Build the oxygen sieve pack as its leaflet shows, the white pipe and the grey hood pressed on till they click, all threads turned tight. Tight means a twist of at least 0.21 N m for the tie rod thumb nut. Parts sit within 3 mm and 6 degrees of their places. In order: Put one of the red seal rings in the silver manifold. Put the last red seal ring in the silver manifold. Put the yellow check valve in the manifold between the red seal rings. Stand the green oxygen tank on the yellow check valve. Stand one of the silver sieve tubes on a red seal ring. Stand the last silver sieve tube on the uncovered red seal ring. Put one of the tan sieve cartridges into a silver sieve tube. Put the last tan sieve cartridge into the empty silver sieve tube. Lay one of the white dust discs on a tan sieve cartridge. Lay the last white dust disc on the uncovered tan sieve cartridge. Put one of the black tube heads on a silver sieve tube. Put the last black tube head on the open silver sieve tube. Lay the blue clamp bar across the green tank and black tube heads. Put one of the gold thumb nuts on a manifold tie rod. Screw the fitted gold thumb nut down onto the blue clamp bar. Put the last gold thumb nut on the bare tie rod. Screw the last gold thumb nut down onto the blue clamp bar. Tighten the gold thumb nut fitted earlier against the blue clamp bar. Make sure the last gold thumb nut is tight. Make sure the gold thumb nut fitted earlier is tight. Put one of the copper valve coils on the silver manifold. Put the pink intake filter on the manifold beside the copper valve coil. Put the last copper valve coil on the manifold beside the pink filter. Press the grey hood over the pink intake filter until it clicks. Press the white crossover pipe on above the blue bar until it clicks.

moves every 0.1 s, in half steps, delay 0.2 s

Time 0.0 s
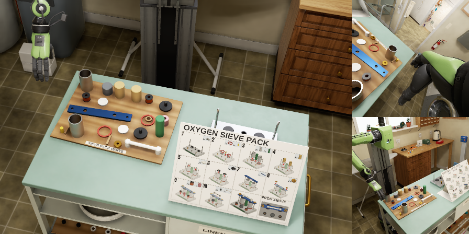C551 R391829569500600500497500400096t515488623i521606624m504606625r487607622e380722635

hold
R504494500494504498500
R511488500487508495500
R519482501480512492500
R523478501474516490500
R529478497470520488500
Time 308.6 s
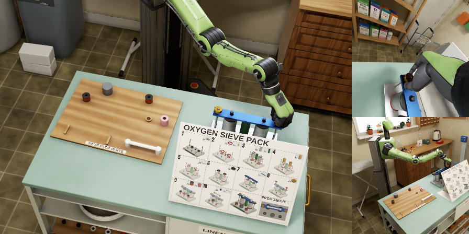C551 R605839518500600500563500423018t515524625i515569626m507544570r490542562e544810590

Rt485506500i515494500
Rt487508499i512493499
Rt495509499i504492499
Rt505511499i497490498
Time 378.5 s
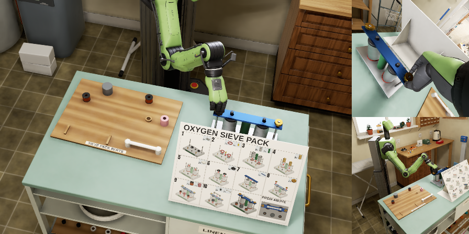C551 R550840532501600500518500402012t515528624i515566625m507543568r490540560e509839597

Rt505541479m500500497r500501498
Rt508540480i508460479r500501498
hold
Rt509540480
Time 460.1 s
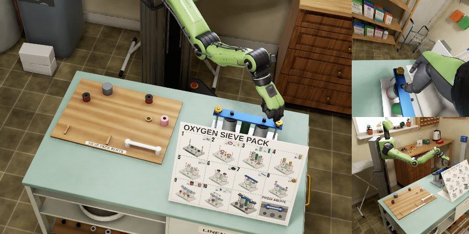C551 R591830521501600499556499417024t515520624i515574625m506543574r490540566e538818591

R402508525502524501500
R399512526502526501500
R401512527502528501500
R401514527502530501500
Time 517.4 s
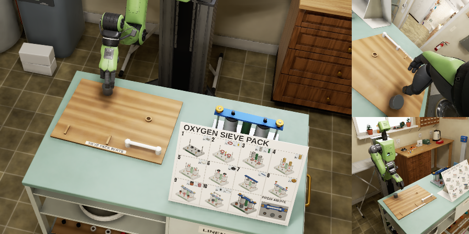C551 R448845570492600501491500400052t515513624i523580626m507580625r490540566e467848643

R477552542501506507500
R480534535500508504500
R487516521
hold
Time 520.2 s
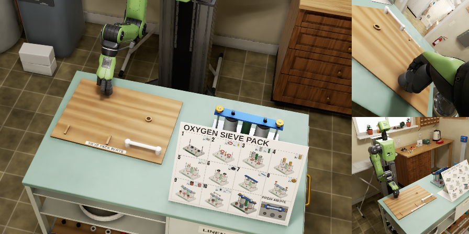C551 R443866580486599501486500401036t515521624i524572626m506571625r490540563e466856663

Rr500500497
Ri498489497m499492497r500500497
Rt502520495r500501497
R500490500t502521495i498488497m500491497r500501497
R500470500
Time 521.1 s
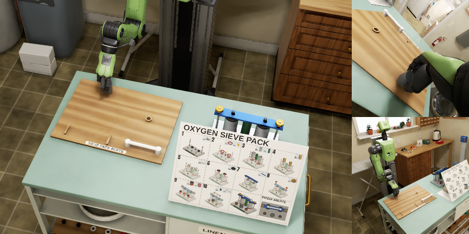C551 R443861580486599501486499401035t515521624i524571625m507570625r490541557e466855660

Rr500501499
R500500500 B500500503
B500500512
B500500525
B500500539
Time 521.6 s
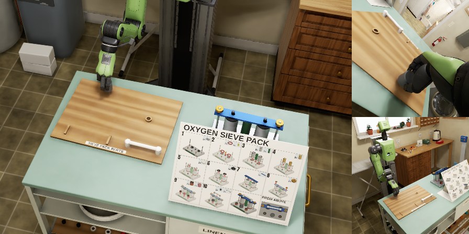C551 R443861580486599501486500401035t515521624i524571625m507570625r490543556e466855659

R503500499 B500500551
R503500499502498501500 B500500561
R503500499 B500500568
R503500499500500500500 B500500574
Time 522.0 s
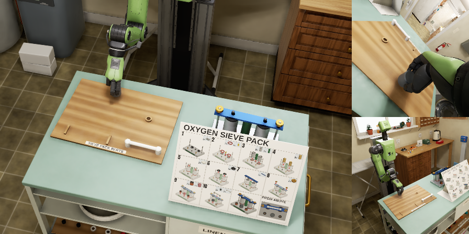C551 R457861571486599500499500400035t515521624i524571625m507570625r490543556e471855652

B500500577
B500500578
B500500577
B500500573
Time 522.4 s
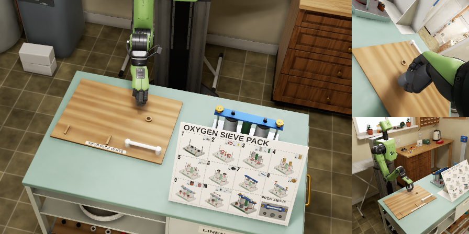C551 R485861560487599497521500402035t515521624i524571625m507570625r490543556e481855642

B500500567
B500500558
B500500547
R498498499t503521495 B500500536
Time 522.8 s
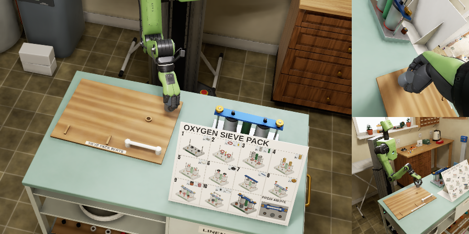C551 R512861556487599494541500409035t515521624i524571625m507570625r490543556e491855635

B500500523
R497500501
hold
hold
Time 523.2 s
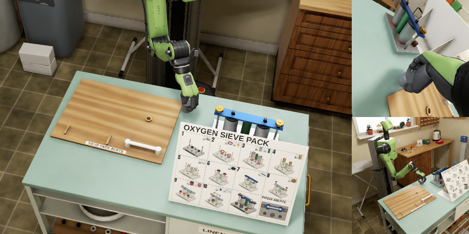C551 R525861555488599493549500413035t515521624i524571625m507570625r490543556e495855633

hold
hold
R500474500
R500444500
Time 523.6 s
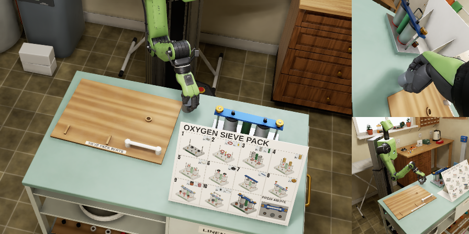C551 R524861555488599493549500413035t515521624i524571625m507570625r490543556e494855633

R507416492500498500500
R517406483500496500500
R530404469500492500500
R542414459502488501500
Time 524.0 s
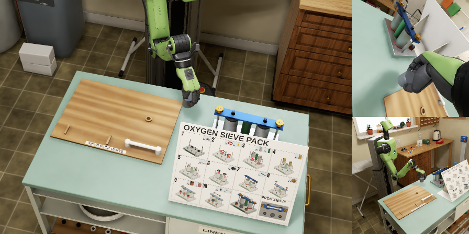C551 R525848554488599493549500413035t515521624i524571625m507570625r490543556e499850622

R554428446502486501500
R562440437500484500500
R568456432498484499500
R571468429498486499500
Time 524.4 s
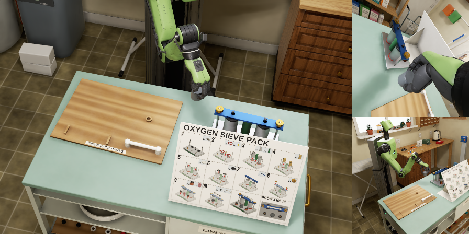C551 R535831545488599493557501418035t515521624i524571625m507570625r490543556e510838607

R574482428500488500500
R572492428498490499500
R569504431499492497500
R565514435499494497500
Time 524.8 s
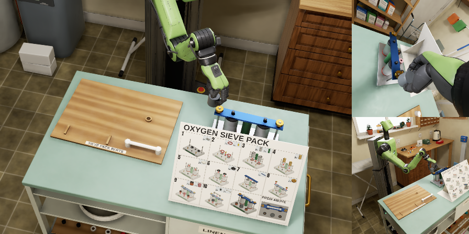C551 R550825530489599492565501424035t515521624i524571625m507570625r490543556e519825598

R561524440
R556532445496496499500
R550542451
R543550457498498499500
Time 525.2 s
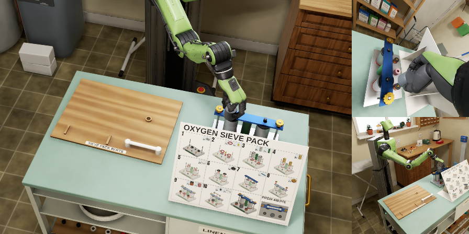C551 R563828517489599492568501427035t515521624i524571625m507570625r490543556e523814593

R536562463
R530570469
R519572480
R510564491
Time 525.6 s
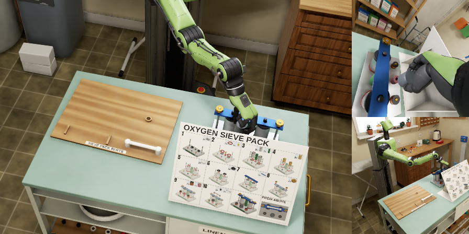C551 R572839508489599491569501428035t515521624i524571625m507570625r490543556e525806590

R503542497
hold
hold
hold
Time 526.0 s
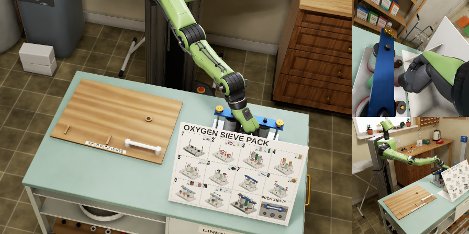C551 R574850506490599491569500428035t515521624i524571625m507570625r490543556e525806590

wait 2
R502500501
hold
R502500501
hold
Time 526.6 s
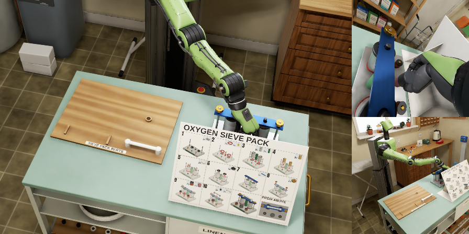C551 R574850506490599490569500428035t515521624i524571625m507570625r490543556e525806590

hold
R501504498501502498500
R501510498503504499500
R499516497503504499500
R499520497
R499524497500502500500
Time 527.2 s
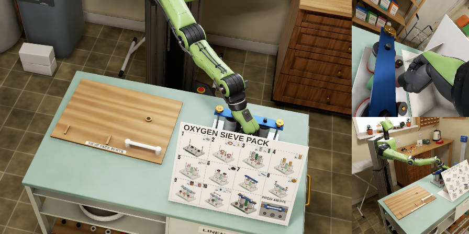C551 R574851506490599492568501426035t515521624i524571625m507570625r490543556e525805589

R500526500
R500526500
R500526500
R500520500
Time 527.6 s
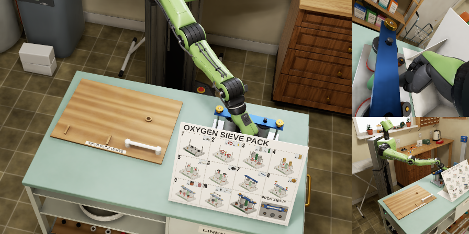C551 R574856505490599492567501426035t515521624i524571625m507570625r490543556e525804589

R500518500
Rt501521495
R500502500
hold
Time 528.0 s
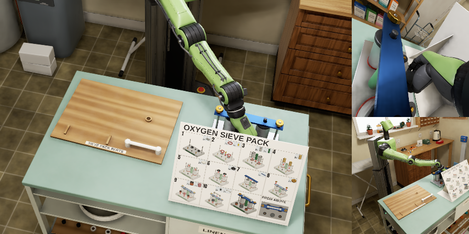C551 R574861505490599492567501426035t515521624i524571625m507570625r490543556e525803589

hold
Rt502525493i498486497m500490497
Rt504535488i498481495m499485494
Rt504537487m499484494
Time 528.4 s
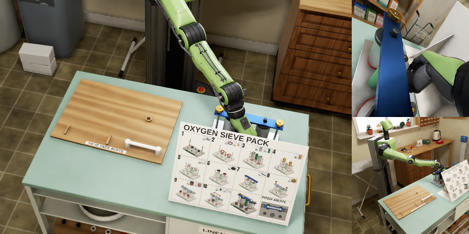C551 R574861505490599492567501426035t515521624i524571625m507570625r490543556e525803589

Ri498479494m499483494
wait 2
R500502500
R500506500500502500500
R500508500
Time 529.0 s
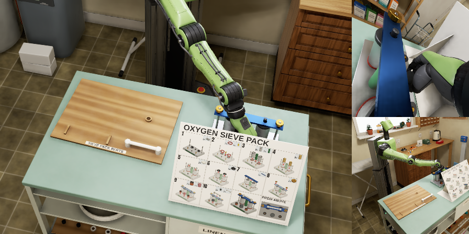C551 R574861505490599492567501426034t515521624i525571626m506570625r490543556e525803589

R500512500
R500516500
R499520502
R499524502
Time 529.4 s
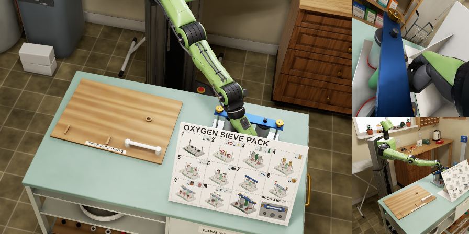C551 R574861505491599492566500425034t514521624i525570625m506569625r490543556e525801588

R499528502t505537486
R499530502
R499530502
hold
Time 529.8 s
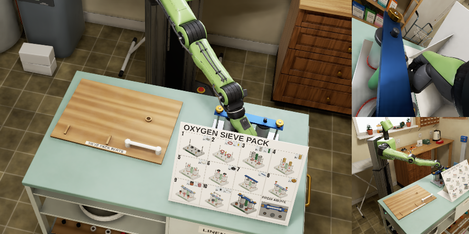C551 R574861505491599491566499425034t514521624i525570625m506569625r490543556e526799587

hold
R499524502
R497520501
R497516501
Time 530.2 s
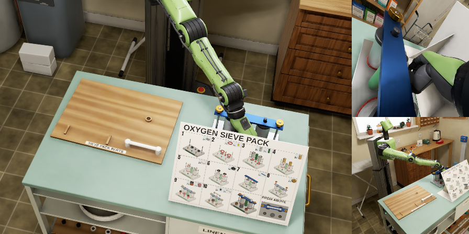C551 R574861505491599491566499425034t514520624i525569625m506569624r490543556e526797587

R497514501
R497510501
R499506502
hold
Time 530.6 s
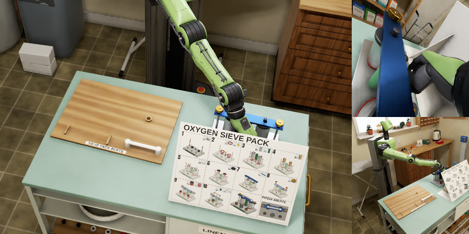C551 R574861505491599492566500425034t514520624i525570625m506569624r490543556e525801588

hold
R501500498500500500500
hold
hold
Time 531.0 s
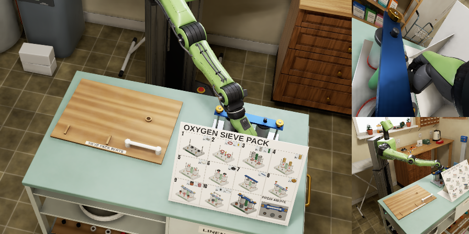C551 R574861505491599492566500425034t514520624i525570625m506569625r490543556e525802588

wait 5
Rt504536488i497482495m500485494
Rt501518496i498491498m500493498
Rt500499500i500501500m499500500
Rt500499500i500502500m500502500
Rt500498500i500503500m500503500
Rt500498500i500504500m500504500
Rt500495500i500506500m500507500r500499503
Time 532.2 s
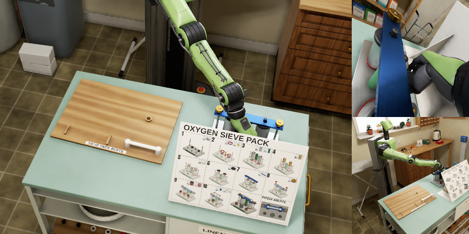C551 R574861505491599492566500425040t514517624i525572625m506571625r490543556e525802588

Rt501497500r500498506
Rt501499500i499503500r500498508
Rt501501500
Rr500500504
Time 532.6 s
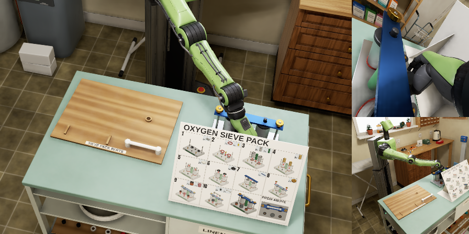C551 R574861505491599492566500425049t515514624i524578625m506577625r490541561e525802588

R499492502502500501500t500501500m501501500r500500502
R499480502503498503500t500501500
R501468503505498504500r500500501
R502462501
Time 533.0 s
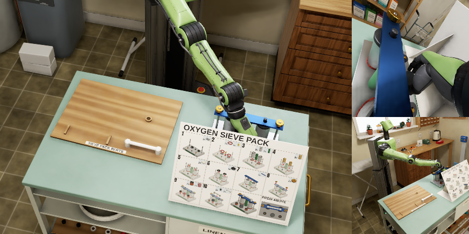C551 R574859505490599493567502425049t515515624i524578625m506578625r490540565e525801588

R502470501504500501500
R500486500
hold
hold
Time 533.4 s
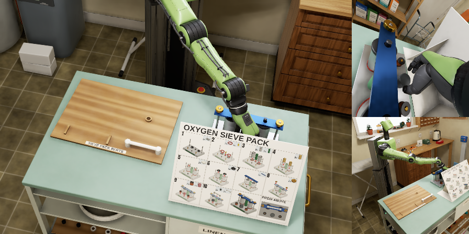C551 R574853505488599495567504426048t515515624i524578625m507578625r490541566e526798587

hold
hold
R500478500t500505500i500495500m500496500
R500454500500498500500t500508500i500492500m500492500
R500428500t500509499i500496500m500496500r500500499
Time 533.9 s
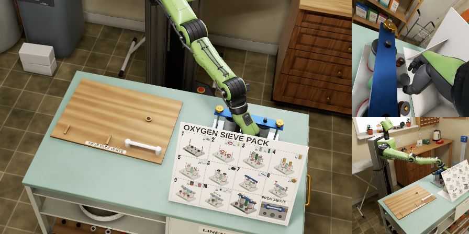C551 R574852505488599495567504426046t515516624i524577625m507578625r490541566e526798587

R501412503t500502500i500497500m500498500r500499500
R502402501t500503500i500495500m500496500
R500402500502502501500r500500501
R500400500t500503500m500496500
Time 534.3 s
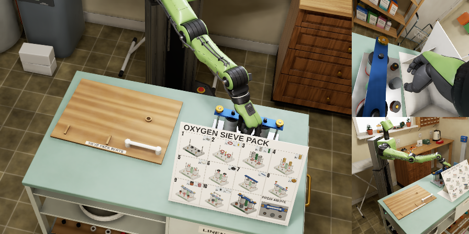C551 R574835505488599495567504426033t515523624i524570626m507572625r490540566e527796587

R500402500500502500500t501511498i499494499m499495499r500501499
R502402501500504500500t500502500i501500500m500499500r500500499
R500404500500504500500t500508498i500496499m500496499r500500499
R499416502500504500500t499496501i500503500m500501501r500500501
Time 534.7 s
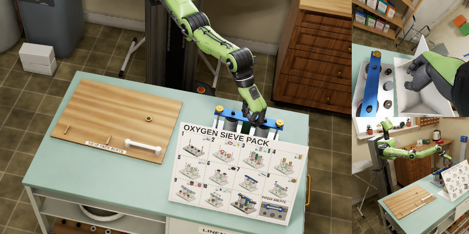C551 R574814505488599495566504425020t516530623i523564625m506566624r490541566e528784585

R499432502500504500500r500500501
R500462500
hold
hold
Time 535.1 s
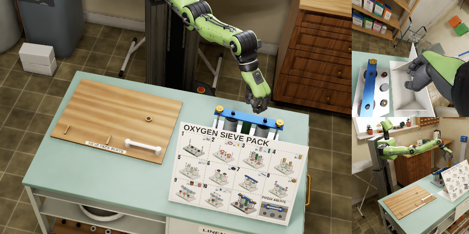C551 R574800506488599496564504423025t515527624i523567625m506567625r490540566e528773584

hold
R500500500
B500500496
B500500485
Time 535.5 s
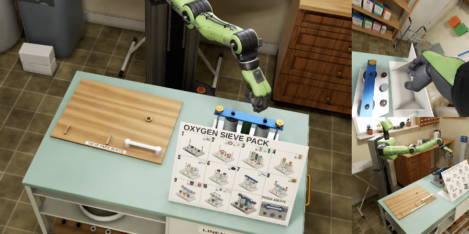C551 R574800505488599496564504423026t515527624i523567625m506567625r490540566e528773584

B500500474
B500500474
hold
hold
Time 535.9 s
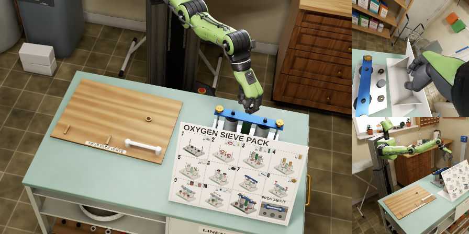C551 R563800503488599496559504420026t515527624i523567625m506567625r490540566e522773584

hold
hold
hold
hold
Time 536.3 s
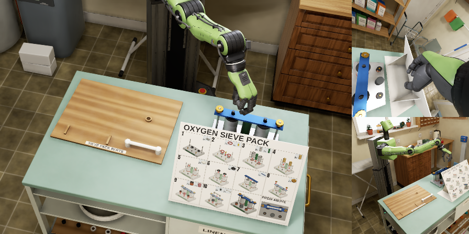C551 R563800503487599496559505419026t515527624i523567625m506567625r490540566e521773584

hold
hold
R502500501
hold
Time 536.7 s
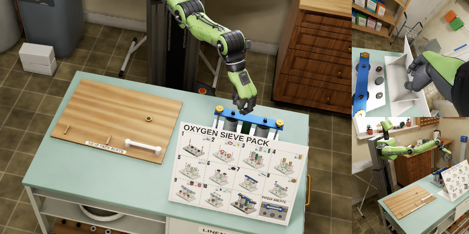C551 R563800502488599496559504419026t515527624i523567625m506567625r490540566e521773584

hold
R491492501
R477480504500502500500
R455478506501506498500
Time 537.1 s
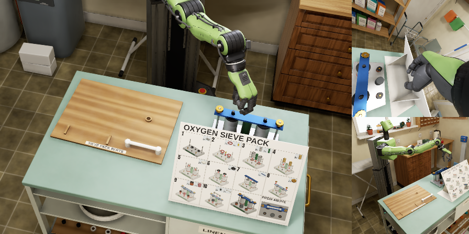C551 R562799503487599496559504419026t515527624i523567625m506567625r490540566e521773584

R433484506501510498500
R413496506501516498500
R402504508501522496500
R395512510502528494500
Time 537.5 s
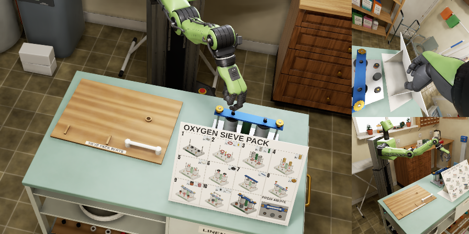C551 R549796504489599497553503415026t515527624i523567625m506567625r490540566e516783582

R391518508502532494500
R391524508502534494500
R391528508500536494500
R395532510500538494500
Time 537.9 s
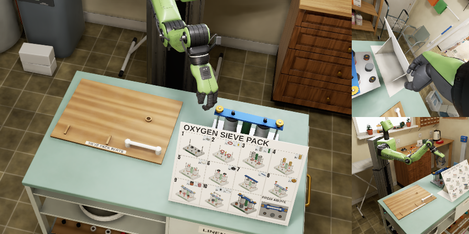C551 R528800506493600500533502406026t515527624i523567625m506567625r490540566e505797581

R399536509500538496500
R402542508500538496500
R405548507500538496500
R406558508499536497500
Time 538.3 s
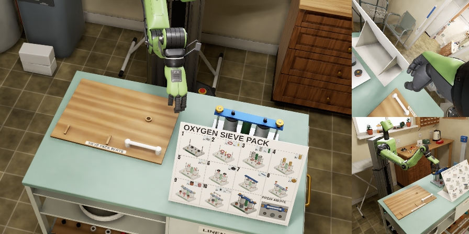C551 R507807507497600500506501400026t515527624i523567625m506567625r490540566e492808583

R411566507498534499500
R422578507498530499500
R435588506500526500500
R455598506500518500500
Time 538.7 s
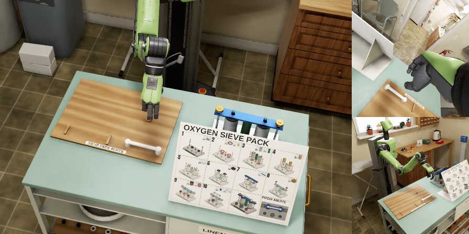C551 R489821509499600500481499402026t515527624i523567625m506567625r490540566e480818588

R475604503500510500500
R490608503
R497610501500498500500
R500598500
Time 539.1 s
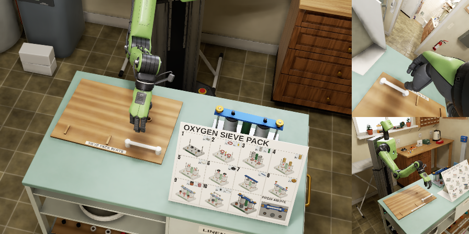C551 R482843509499600500472500404026t515527624i523567625m506567625r490540566e474829596

R500580500500496500500
R500550500
hold
R500502500
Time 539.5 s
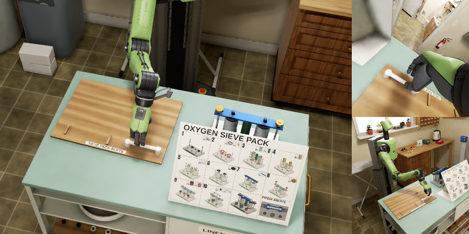C551 R482860509499600500474500403026t515527624i523567625m506567625r490540566e474834601

hold
hold
R500508500
R498522499
R498532499
